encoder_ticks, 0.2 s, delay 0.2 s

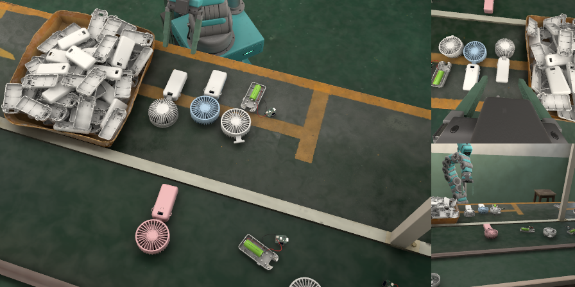R joints 16 -9 9 26 -35 25 33, 326 -229 872, 41 -40 -82, -71 -71 0, 70. Torso joints 215. Camera 1127 -519 1922, -41 20 -89, 46 89 -1
2233,1943,2149,2343,1649,2332,2425,70,215

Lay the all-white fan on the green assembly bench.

done
